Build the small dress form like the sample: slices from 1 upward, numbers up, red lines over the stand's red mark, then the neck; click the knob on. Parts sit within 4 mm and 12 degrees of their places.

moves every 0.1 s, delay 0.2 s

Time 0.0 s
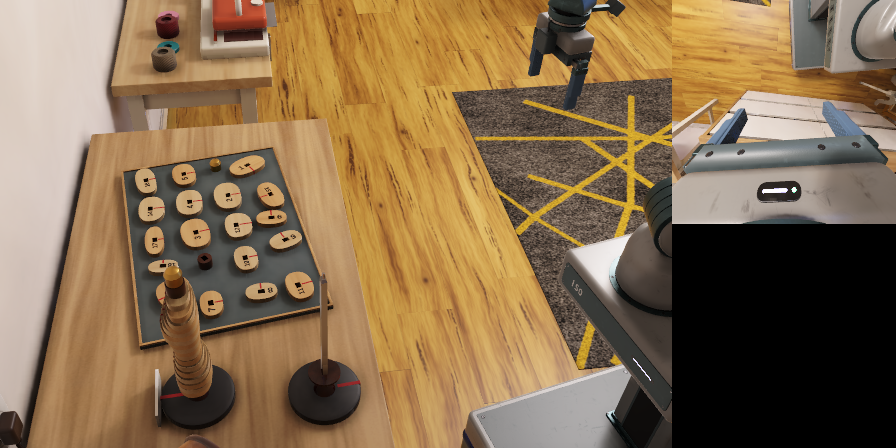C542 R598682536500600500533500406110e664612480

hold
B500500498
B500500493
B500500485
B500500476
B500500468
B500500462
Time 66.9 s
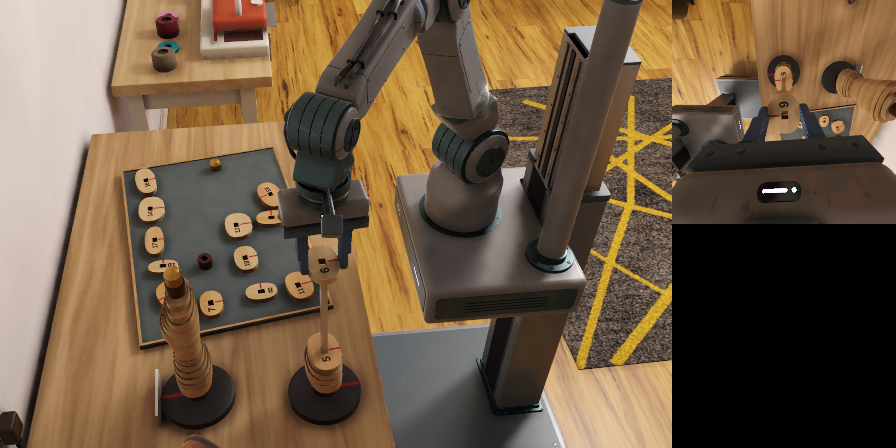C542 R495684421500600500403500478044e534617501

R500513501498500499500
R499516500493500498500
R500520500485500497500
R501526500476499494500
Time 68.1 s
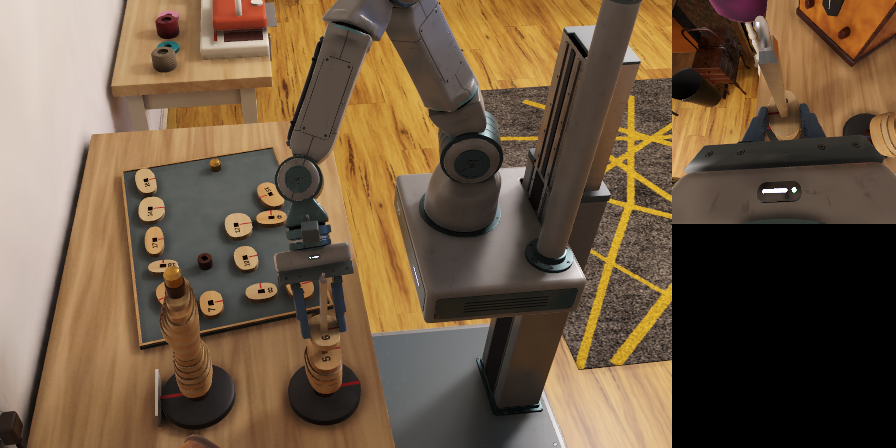C542 R495720420517571431403501477044e520620519

R499510501
hold
hold
hold
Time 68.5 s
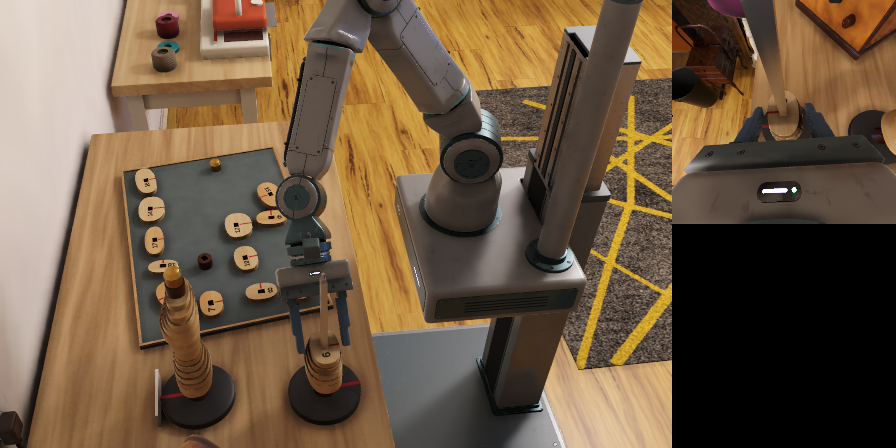C542 R494727421516571431403500477059e510626521

R501499499
hold
hold
R500500500
hold
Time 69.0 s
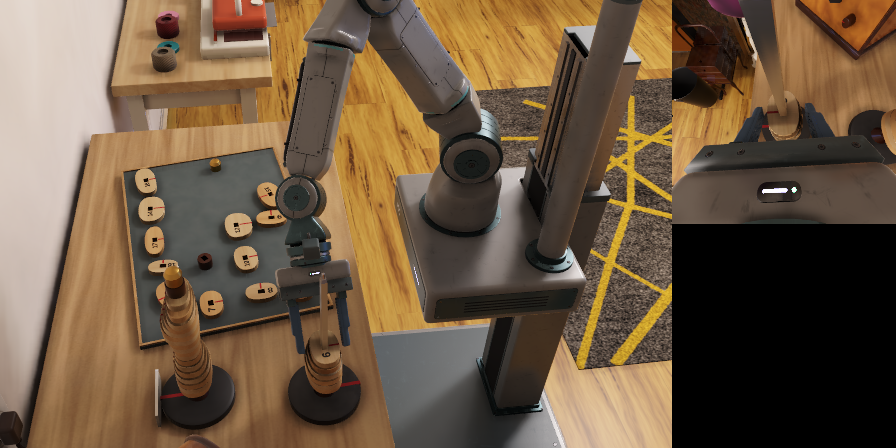C542 R494727421516571431403500477059e510626521

R498493505
R496483511
R493463517
R489445519500500500497
R485433519501500500497
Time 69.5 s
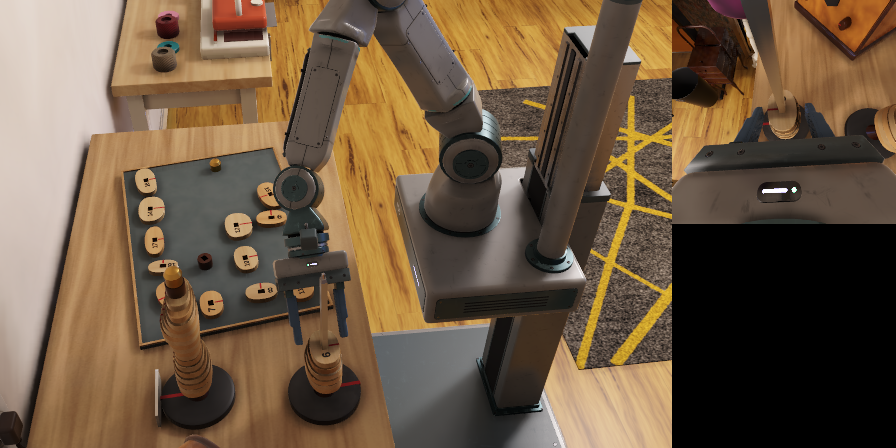C542 R493722423516571431403500477059e513623522

R482430518
R475432520
R468438524
R457457533501500500500
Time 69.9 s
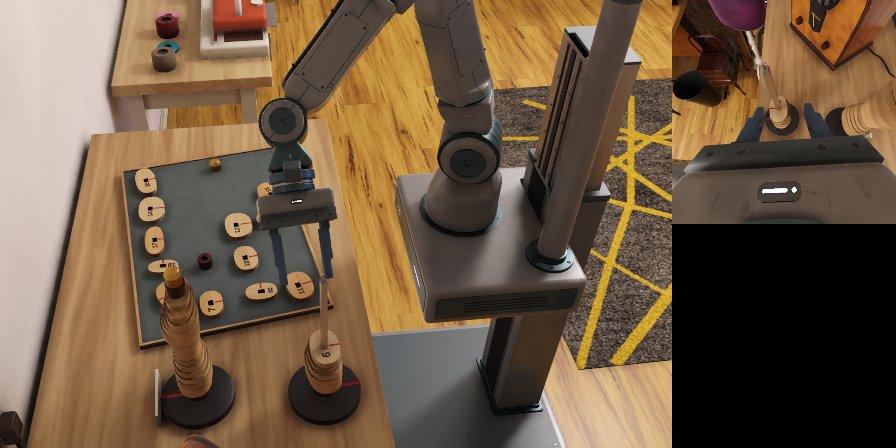C542 R487695431516571431403499477056e535614523

R446481541503500500500e472508516
R441503545512499502500
R442516544523499505500
R454534535530499508500
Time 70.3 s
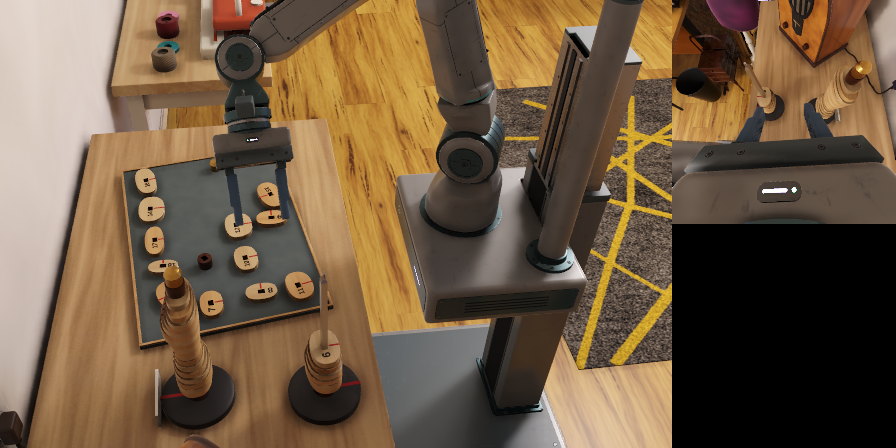C542 R469681446515573434403500478056e536614526

R463553527531499508500
R471567521528499507500
R476572517524500507500
R483574514521499506500
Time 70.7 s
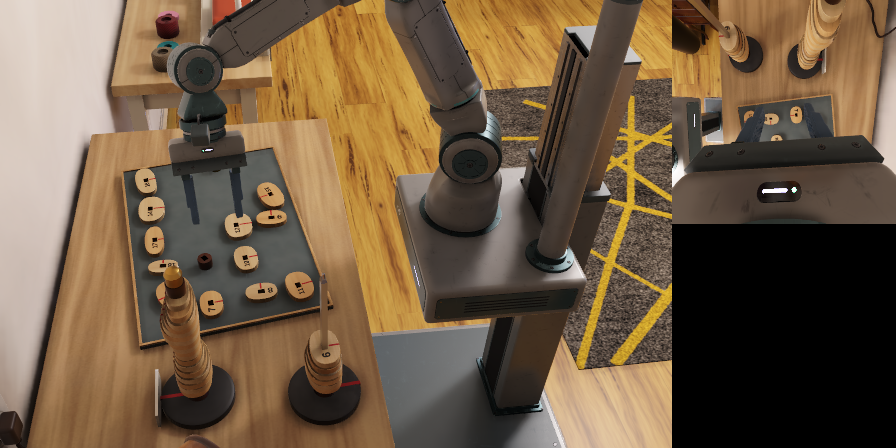C542 R451697460509594468403501476056e520620525

R487574511518499506500e470521478
R490571507513499504500
R494563504507499503500
R498547502
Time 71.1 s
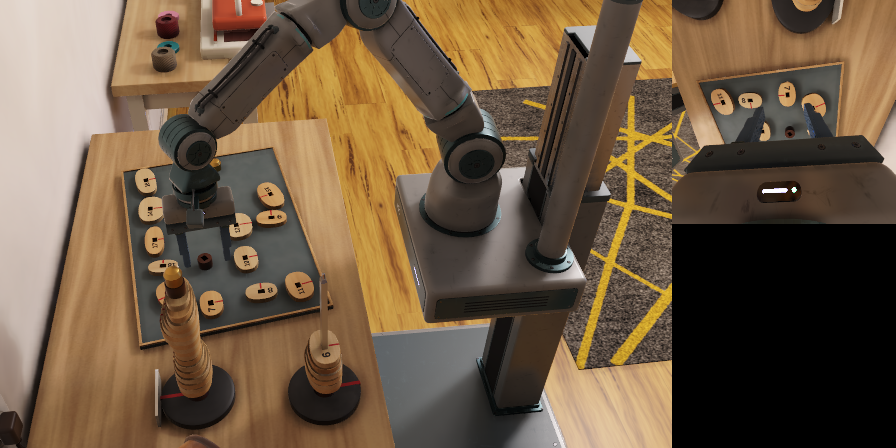C542 R444727465502600495403501475056e508627516

R500531501501500501500
R501516500
hold
hold
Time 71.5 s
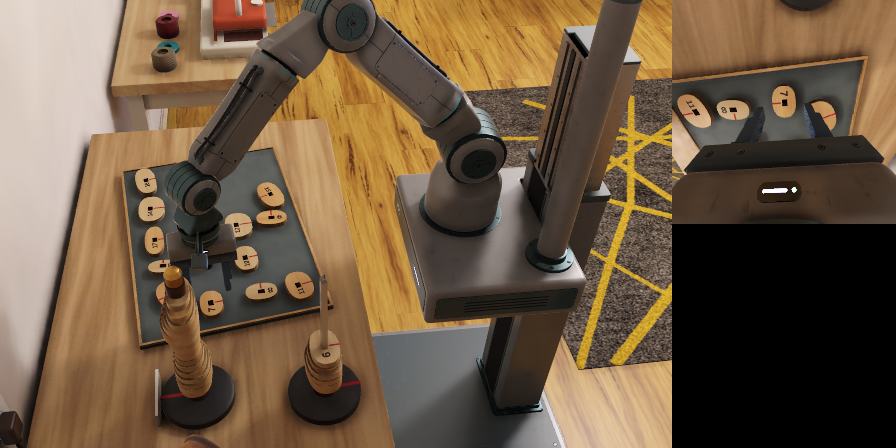C542 R442745466500600500403500475056e500634511

hold
hold
R499508500
R499515501500501500500
R499519501
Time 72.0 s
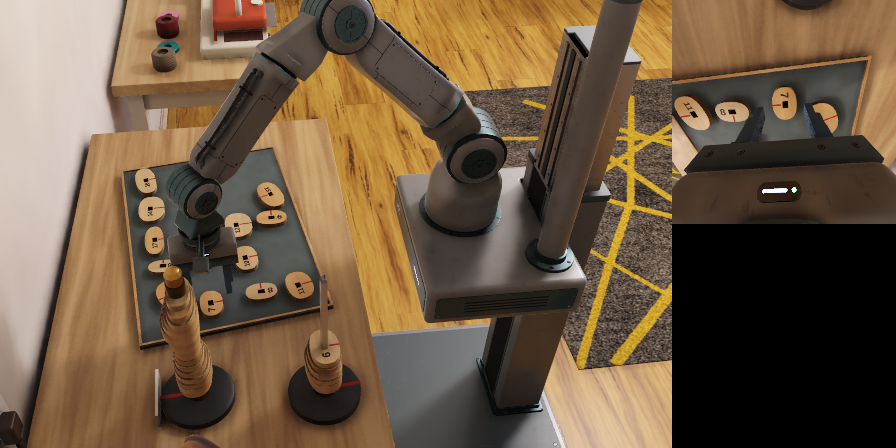C542 R443745466500600500403500475056e499635511

R499518500500501500500
R500514500
R500509500
R501504500
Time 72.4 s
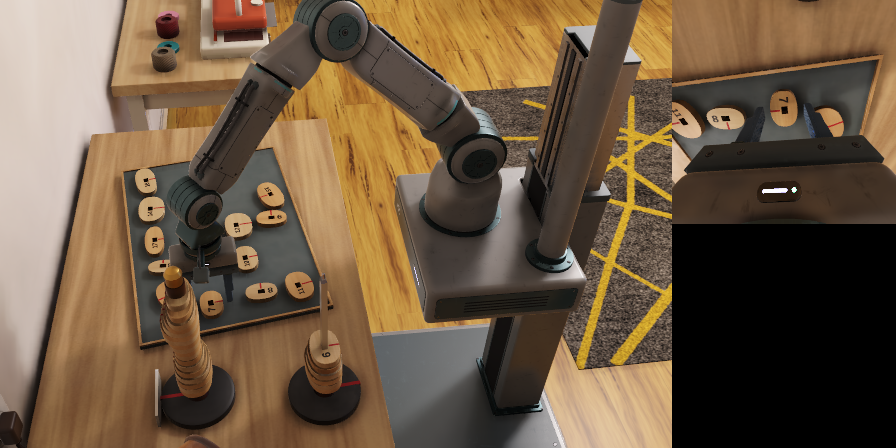C542 R442751466500600500403500476056e496638509

hold
hold
R500500500500500500480
hold
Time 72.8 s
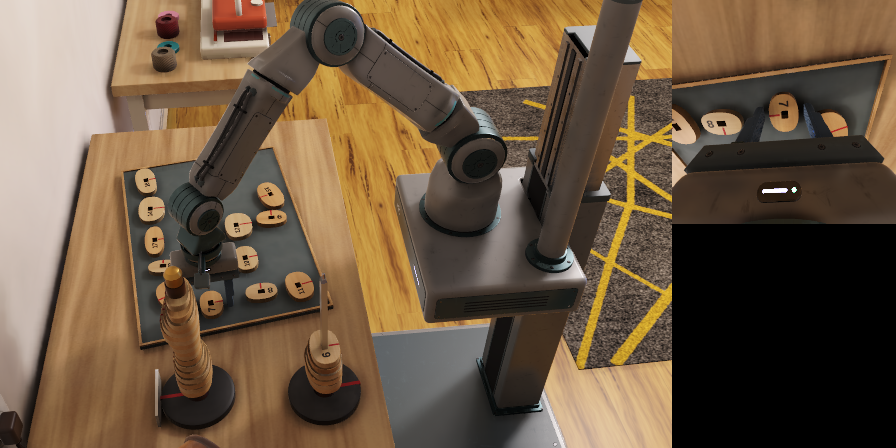C542 R442755466500600500403500476056e495639509

hold
hold
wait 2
R500489500e503496505
R500476500e509490508
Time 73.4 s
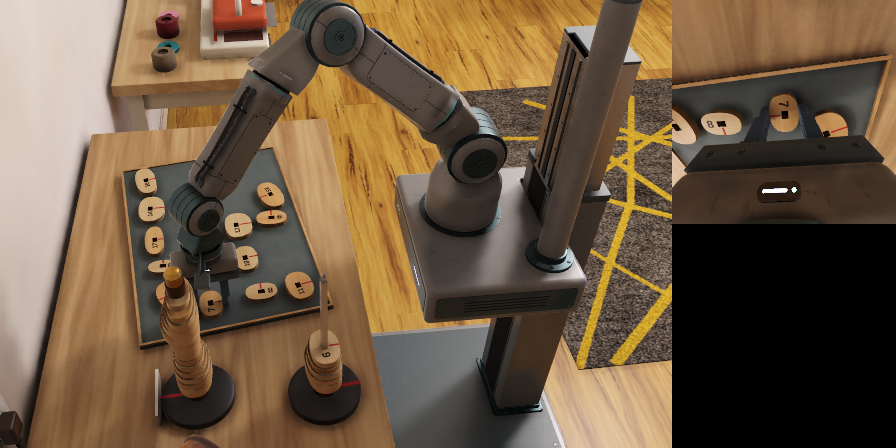C542 R442755466500600500403500476040e495639509

R500456501e518482509
R500441501e524477509
R503430499e529475509
R507428497e530476507
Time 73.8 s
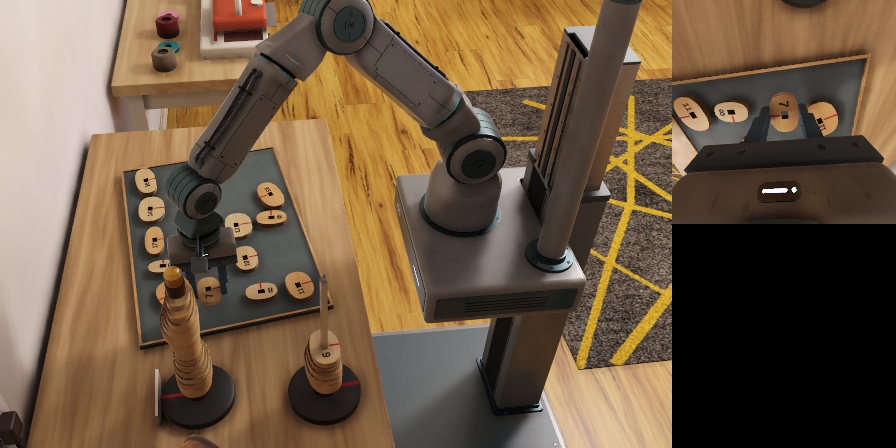C542 R442746466500600500403500476040e499635511

R513429494e532478504
R520430490e533479502
R528434486501501500500e534481500
R534438483
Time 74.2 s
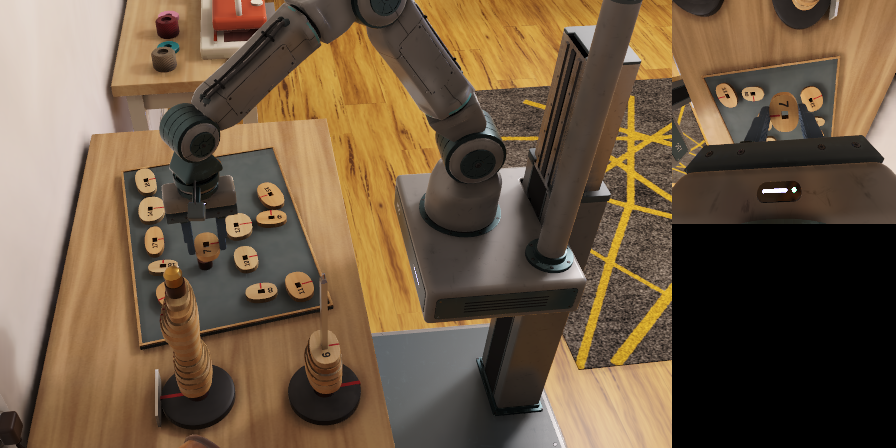C542 R445716465500600499403500476040e511625514

R542444479
R548452476
R556468471500501499500
R560483469
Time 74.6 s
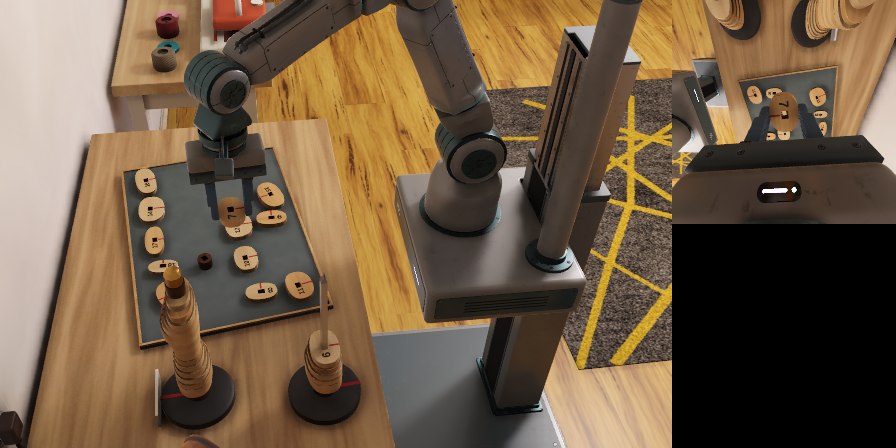C542 R461688457499600500403499477040e526618514

R558494471
R550498475500501500500
R536500482
R523501489
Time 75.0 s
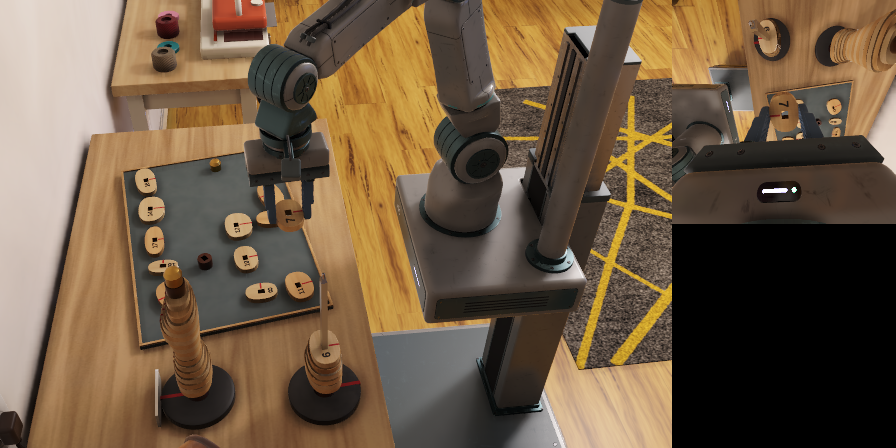C542 R482681446500600500402500478040e539613513

R511500495
hold
hold
hold
